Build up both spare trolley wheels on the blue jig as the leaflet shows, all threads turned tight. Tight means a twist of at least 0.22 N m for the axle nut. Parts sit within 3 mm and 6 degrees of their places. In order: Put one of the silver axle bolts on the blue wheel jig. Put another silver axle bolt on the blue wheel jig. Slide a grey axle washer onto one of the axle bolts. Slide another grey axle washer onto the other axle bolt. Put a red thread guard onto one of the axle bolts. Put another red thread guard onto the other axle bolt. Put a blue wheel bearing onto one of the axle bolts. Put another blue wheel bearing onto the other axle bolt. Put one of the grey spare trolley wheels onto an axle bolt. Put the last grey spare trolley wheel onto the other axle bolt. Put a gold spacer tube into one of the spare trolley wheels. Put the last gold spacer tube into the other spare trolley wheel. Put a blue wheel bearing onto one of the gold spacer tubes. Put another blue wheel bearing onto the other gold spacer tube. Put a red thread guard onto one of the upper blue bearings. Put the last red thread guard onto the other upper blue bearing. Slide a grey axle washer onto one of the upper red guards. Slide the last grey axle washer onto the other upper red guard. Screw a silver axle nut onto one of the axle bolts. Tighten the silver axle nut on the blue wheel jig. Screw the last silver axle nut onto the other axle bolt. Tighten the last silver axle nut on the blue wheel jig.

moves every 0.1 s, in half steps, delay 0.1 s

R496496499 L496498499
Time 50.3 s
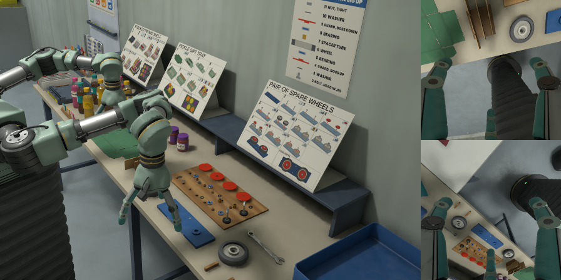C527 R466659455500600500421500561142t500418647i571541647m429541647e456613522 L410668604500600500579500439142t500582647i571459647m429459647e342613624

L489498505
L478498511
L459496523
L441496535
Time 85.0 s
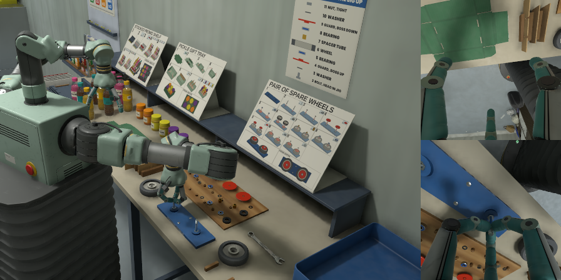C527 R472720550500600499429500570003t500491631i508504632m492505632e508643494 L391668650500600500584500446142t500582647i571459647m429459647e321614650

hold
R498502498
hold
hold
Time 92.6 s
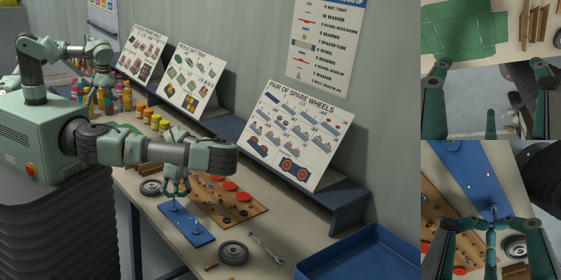C527 R473714552500600501409500542010t500488633i512507633m489507633e509639493 L391668650500600500584500446142t500582647i571459647m429459647e321614650

R493498493
R496498497
hold
hold
R498498500
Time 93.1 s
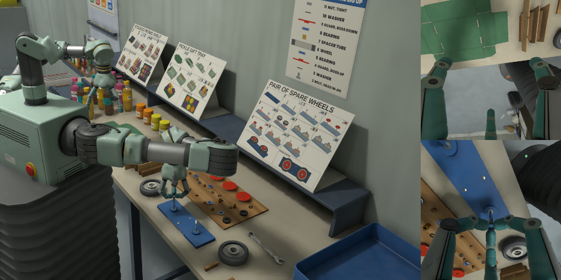C527 R472714550499600500409499542010t500488633i512507633m489507633e508639492 L391668650500600500584500446142t500582647i571459647m429459647e321614650

R500502498
R500504498
R500506498
R498504500
R498504500
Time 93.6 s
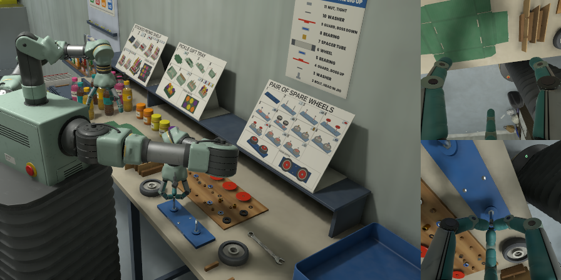C527 R472715550499600500409499542010t500488633i512507633m489507633e508640492 L391668650500600500584500446142t500582647i571459647m429459647e321614650

R498506500
R498508498
R498510498
R496510497
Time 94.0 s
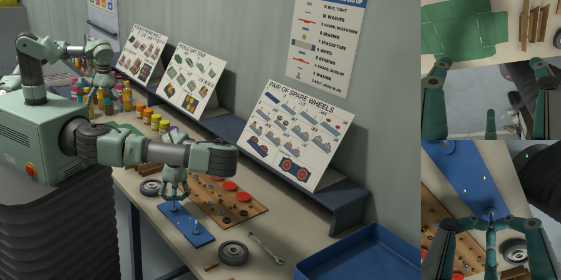C527 R472717550499600500409499542010t500488633i512507633m489507633e508640493 L391668650500600500584500446142t500582647i571459647m429459647e321614650

R496512499
R498512500
R498510500
R498510500
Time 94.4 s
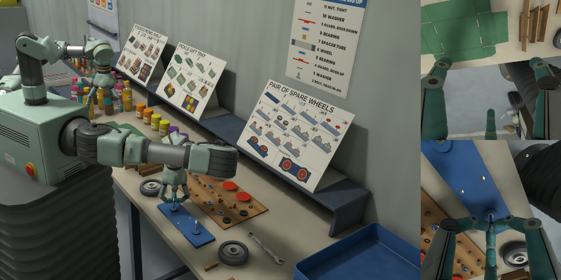C527 R472719550499600500409499542010t500488633i512507633m489507633e508642493 L391668650500600500584500446142t500582647i571459647m429459647e321614650

R498510500
R498512498
R498512498
R498510498
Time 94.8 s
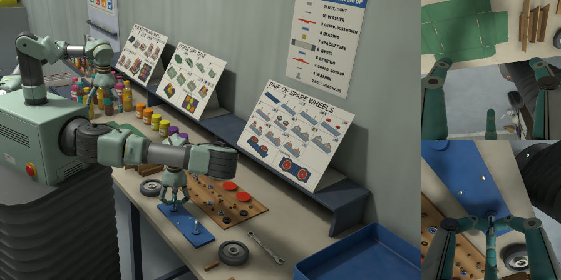C527 R472722550499600500409499542010t500488633i512507633m489507633e508643493 L391668650500600500584500446142t500582647i571459647m429459647e321614650

R498510500
R498510500
R498512500
R498512500
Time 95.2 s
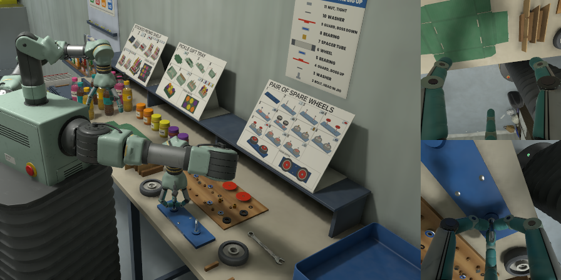C527 R472724550499600500409499542010t500488633i512507633m489507633e508644494 L391668650500600500584500446142t500582647i571459647m429459647e321614650

R496512499
R496510497
R498508498
R498506498
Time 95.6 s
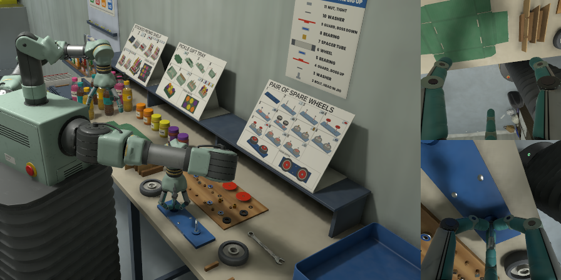C527 R472727550499600500409499542010t500488633i512507633m489507633e508645494 L391668650500600500584500446142t500582647i571459647m429459647e321614650

hold
hold
R498498500
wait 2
Rt500501499i498498498m502499498
